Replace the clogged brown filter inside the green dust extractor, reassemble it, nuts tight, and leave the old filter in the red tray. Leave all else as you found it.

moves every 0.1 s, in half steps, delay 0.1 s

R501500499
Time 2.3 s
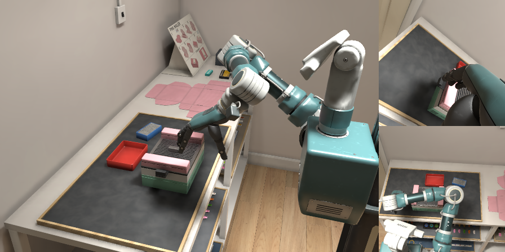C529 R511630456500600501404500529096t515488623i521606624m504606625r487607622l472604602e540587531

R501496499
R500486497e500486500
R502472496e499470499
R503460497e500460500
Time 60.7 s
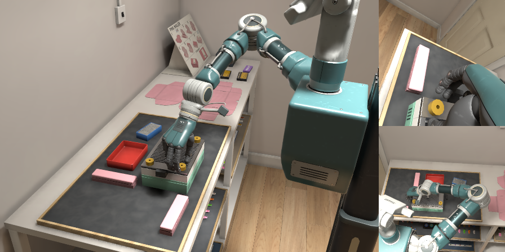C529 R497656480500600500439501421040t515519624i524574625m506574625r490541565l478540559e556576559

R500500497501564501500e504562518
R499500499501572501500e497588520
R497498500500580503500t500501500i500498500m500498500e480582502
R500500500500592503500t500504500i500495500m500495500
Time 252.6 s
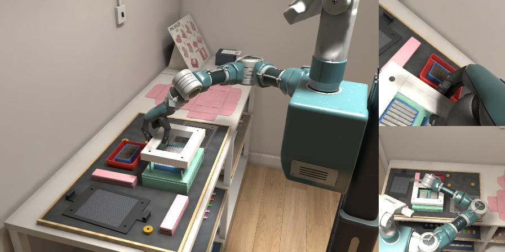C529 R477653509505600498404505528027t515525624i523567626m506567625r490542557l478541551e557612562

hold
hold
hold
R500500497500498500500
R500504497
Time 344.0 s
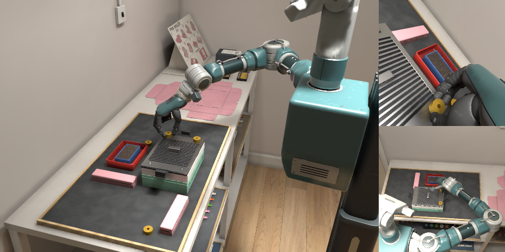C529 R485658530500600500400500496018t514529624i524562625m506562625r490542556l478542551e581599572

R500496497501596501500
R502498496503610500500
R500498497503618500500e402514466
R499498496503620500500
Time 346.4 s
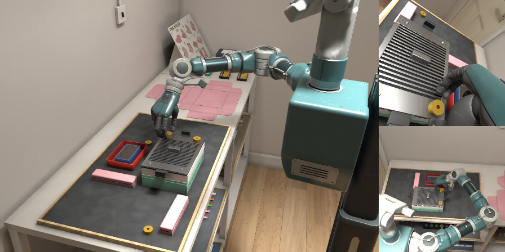C529 R485657530500600501457501410040t515519624i524574625m506574625r490540566l479539559e573605569

R501502499500382500500t500505500i500495500
R501504499501380499500m500495500e401500448
R501504499501380499500t500504500i500495500m500495500
R501502499501398499500t500504500i500495500m500495500
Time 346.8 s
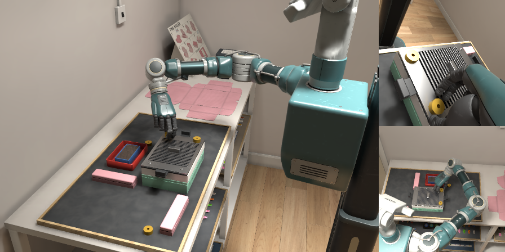C529 R485658530499600499553500415029t515524624i524569625m506568625r490540566l479539559e548607558

R501500499503444500500t500504500i500495500m500495500
Rt500504500i500495500m500495500
Rt500504500i500495500m500495500
R501500499501500499500t501501500i500499500m500499500
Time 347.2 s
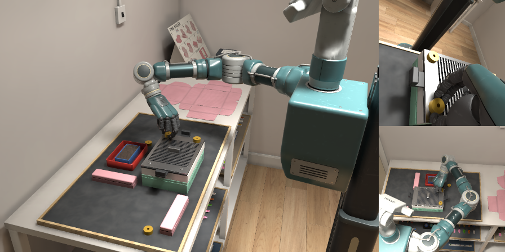C529 R485658530499600500572500431021t514527625i524564626m506563626r490540566l479539559e543607554

Rt502508498i499497499m500496498r500500499l500500499
Rt502514496i499494498m500494497r500500497l500500497
R501500499503520500500t502517494i499492497m499492496e510498507
R503498497501564501500t502516495r500500497
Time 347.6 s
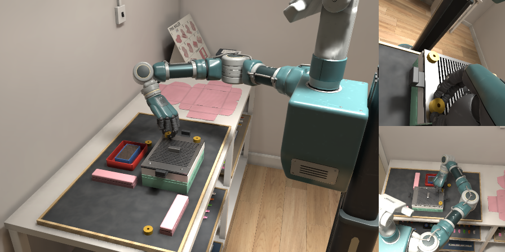C529 R484658530500600501568500427018t514529624i524563625m506562625r490540564l479540557e544606555

R503498497501602501500t502517495i498491497m499491496r500500497l501501498e574502549
R503498497499618501500l501501498
R502496496499620501500t503517495m500491497r500500497l501501498
R502496496501620501500i499492498r500500497l500500498e601494543
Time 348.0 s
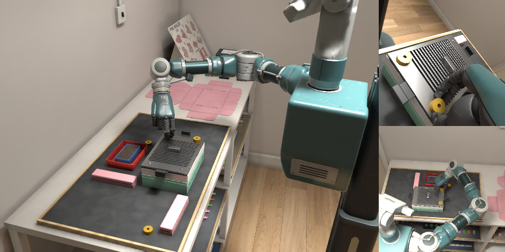C529 R485658530500600501504501400018t514529624i523563625m505562625r490540561l479540555e557607563

R500496494501614501500
R500496494500602503500r500501497l500500498
R500496494498590504500
R499496496500584503500e537478510
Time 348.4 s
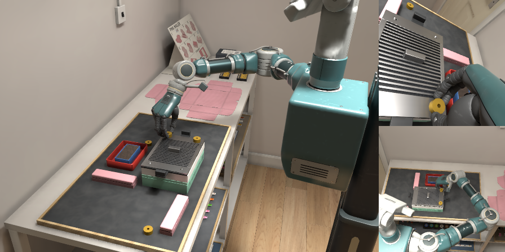C529 R485658530500600501425501434018t514529624i524562625m506561625r490541558l479541552e578604571

R499496496500580503500r500501499l500501499
R497496497500578503500
R499496499501580501500
R500496497501582501500m500492497r499501499
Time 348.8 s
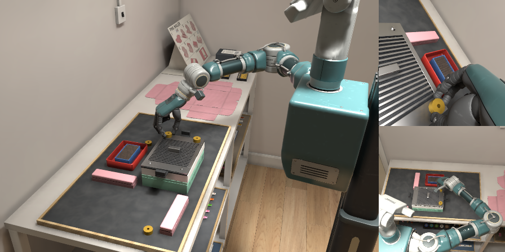C529 R485658530500600500401500488018t514529624i524562625m506561625r490542557l478541551e581602572

R499496496501584501500
R500496497501594501500
R500498494501608501500
R500498494501618501500
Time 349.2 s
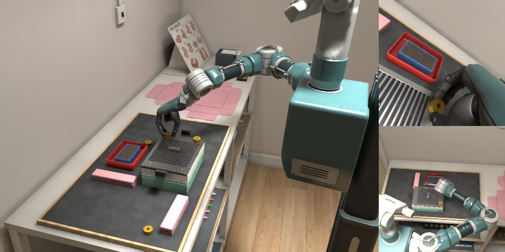C529 R485658530500600499417500555018t514529624i524562625m506561625r490543556l478542551e570605569

R500498494501620501500
R500498494503596500500e413506458
R499498496501560499500e447488473
R499498496501522499500t502508498i499496499m500496498
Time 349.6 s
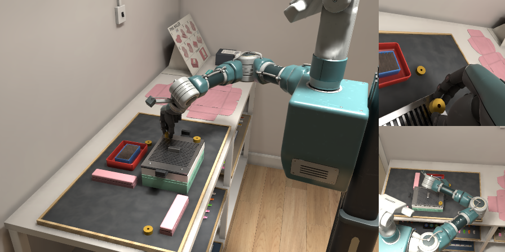C529 R485658530499600500468500595018t513529624i524562625m506562626r490543556l478542551e556608562

R500496497501490499500t501500500i500501500m500499500e503486503
R500494497501452499500t501499500m500501500
R499492496501410499500t500498500i500502500m500502500
R500492497500388500500t500498500i500502500e599484544
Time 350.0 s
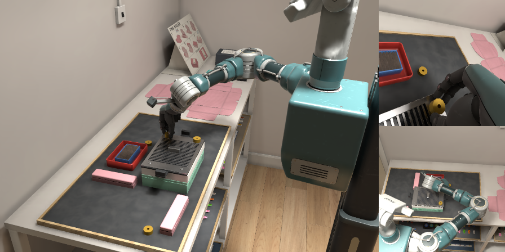C529 R485657530500600500441500581022t514527624i524564625m506564626r490543556l478542551e561604565

R501494499500382500500t499497500i500504500m500502500e601480537
R499498499500388500500t500492500i500509500m500510500r500499504l500499503
R497498497500402500500t501493500i500509500e562482516
R497498497500412500500t501496500r501497505l501497504
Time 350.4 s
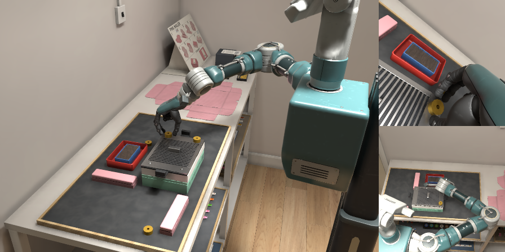C529 R484657530501600501402500520033t514522624i524570625m506570626r490542558l478541553e575601570

R500498497500418500500r500499505l501499504
R502500496497420500500r500499505l501499504
R502498496497422500500r500501503
R502498496500422500500r500500502l500500502
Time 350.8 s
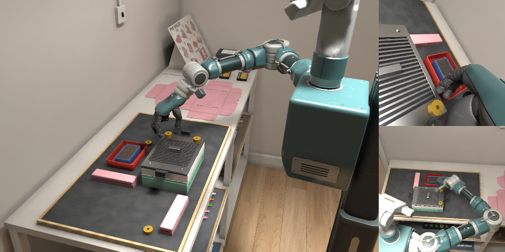C529 R484657530500600500408500460040t515519624i524574625m506574626r490540564l479539558e581599572

R503500494500418500500e471536492
R503500494500416500500r500500501e457556486
R503502497500404500500
R504502499500390500500t500502500i500498500m500497499
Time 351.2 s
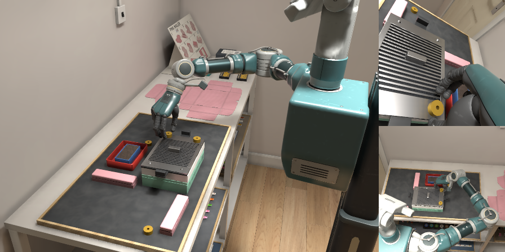C529 R485657530500600501457501410040t515519624i524574625m506574626r490540566l478539559e571608569

R501502499500382500500t500505500i500495500m500494499
R501502499501380499500
R501502499501380499500t500504500i500495500m500495500
R501502499501384499500t500504500i500495500m500496500e410478445
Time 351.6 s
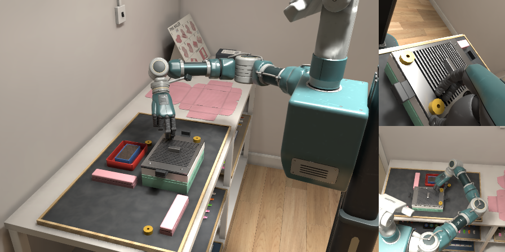C529 R485658530499600499543500410030t515524624i524569625m506568625r490540566l478539559e550610559

R501502499503420497500t500504500i500495500m500496500
R503498500504468499500t500504500i500495500m501496500
R503498500503494500500t500504500i500495500m501496500
Rt500499500i500495500m500496500
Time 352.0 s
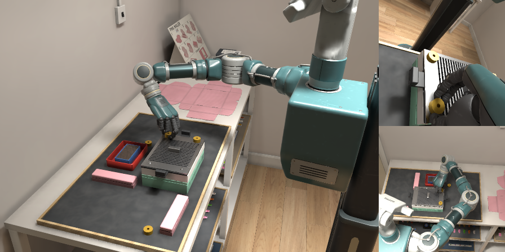C529 R485658530500600500572500431022t514527624i524564625m506564625r490540566l478539559e543607554

R501500499503504500500t501502500i500499500m500499500
R501500499503540500500t502509498i499497499m499497499r500500499l500500499
R501498499501588501500t502515496i498494498m500495498r500500497l501500497e554506540
R501498499499614501500t503518495i498492497m500493497
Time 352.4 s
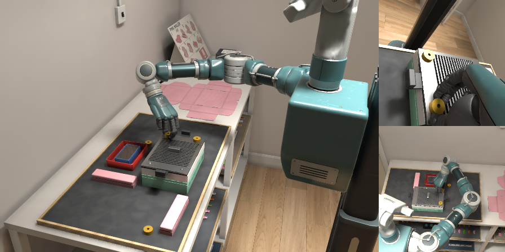C529 R485658530500600501547501412019t514528624i524563626m506563625r490540565l479539558e549608558

R503498497499620501500i499491497r500500497
R502496496501620501500m499492496r500500497l501501498e602498547
R502496496501620501500l501501498
R500496494500608503500r500500497l500500498
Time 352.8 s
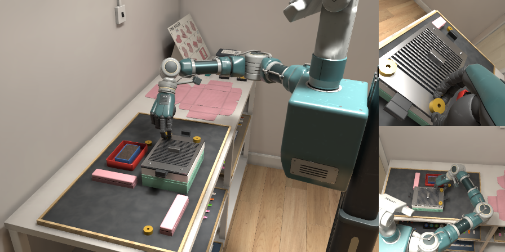C529 R484658530501600502460502408018t513529624i525562625m506562625r490540561l479540555e570608568

R500496494498594504500i498492497m500493497r500500497l500500498e565482519
R499494496500588503500
R499494496499584501500r500501497l500501498
R497496497500582503500
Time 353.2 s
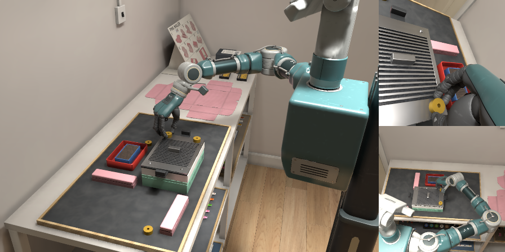C529 R485658530501600501416501446018t513529624i524562625m506562625r490540559l479540553e579605571

R499496499500580503500
R499494499500582503500m500494498r499501499l500501499
R500496497501584501500
R500496497501590501500
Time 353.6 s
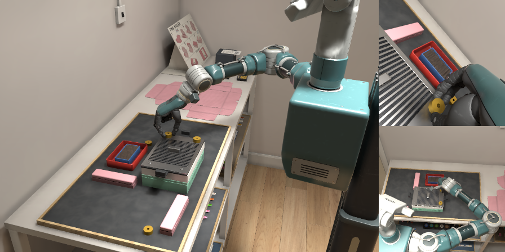C529 R485658530501600500400501504018t514529624i524562625m506561625r490541557l478541551e581604571

R502496496501604501500r500502499
R500498494501614501500
R499498496503618500500e396514460
R499498496503610500500
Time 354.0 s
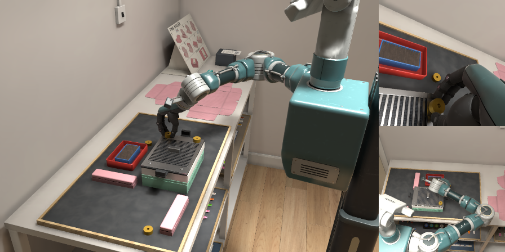C529 R485658530500600499441501581018t513529624i524562625m506561625r490543556l478542551e562608565

R499498496503576500500e433498467
R500498497503538500500t504511497i499495498m500496498e465482483
R500496497501502499500t502502500i500499500m500499500
R500494497501468499500t501499500i500501500m500501500
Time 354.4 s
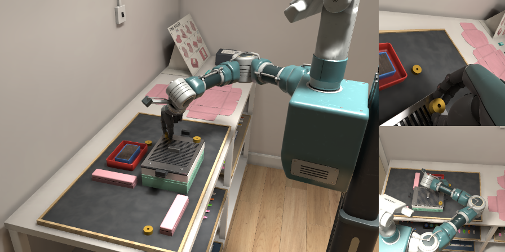C529 R485658530500600501473499596018t512529624i524563625m506562625r490543556l478542551e553608561

R499492499500426500500t500498500i500501500m500501500
R500492497499394499500t500498500i500502500m500502500e594478544
R501494499501382499500t500498500i500503500m500502500e601480540
R500498497501384499500t501494500i500507500m500508500r500499502l500499501
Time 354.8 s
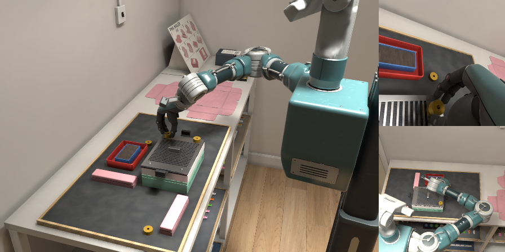C529 R485657530500600501417500556024t513525624i524565625m506564625r490543556l478542551e569603569

R500500497500396500500t501493500i500509500m500510500r500496504l500499504e570480519
R499496499499408501500t501495500r500499505l500499503
R500498497499414501500t501498500r500499503l501499505
R502500496500418500500r500501504l500500503
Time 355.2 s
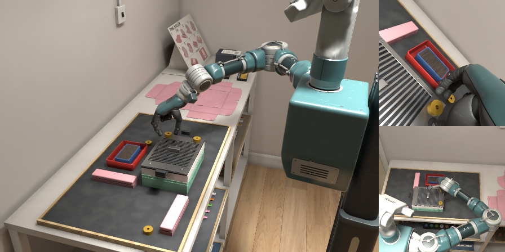C529 R484657530500600501400500495039t514520624i524573625m506574625r490541560l478540554e579600571

R502498496500422500500l500500503
R500498494499422499500r500501503l500500502
R500500494499420499500r500500502
R503500494500418500500e468548489
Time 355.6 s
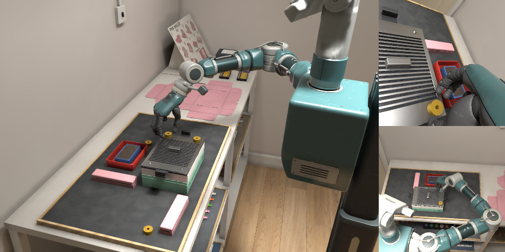C529 R484657530501600501420501440040t514519624i524574625m506574625r490542564l478540558e579601571

R504500496500410500500r500499501l501499501e450558482
R506502500499396499500r500499501
R503500500500384500500t501506500i499495500m500495500r500499501
R500502497500380500500
